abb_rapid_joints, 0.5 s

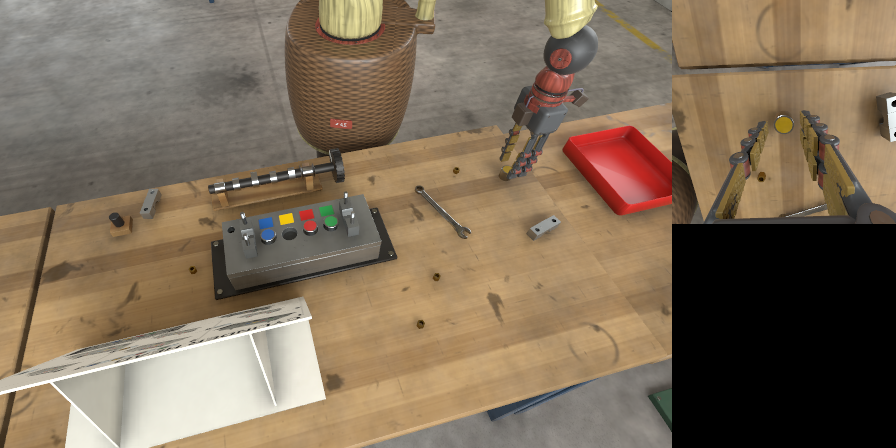R joints -55 20 38 94 0 27 123, 335 427 52, 0 0 -100, 93 38 0, 44. Torso joints 252. Base. Camera 1027 107 705, -57 -8 -82, -14 99 -1
MoveAbsJ [-54.5,19.8,38.0,94.1,-0.3,27.5,122.6], vmax, fine, tool0;
g_MoveTo 44.1;
Set_torso [252.4];
Set_base [0.0,0.0,0.0];

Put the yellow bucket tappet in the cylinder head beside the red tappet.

MoveAbsJ [-54.5,21.1,38.8,93.6,-0.4,25.8,122.6], vmax, fine, tool0;
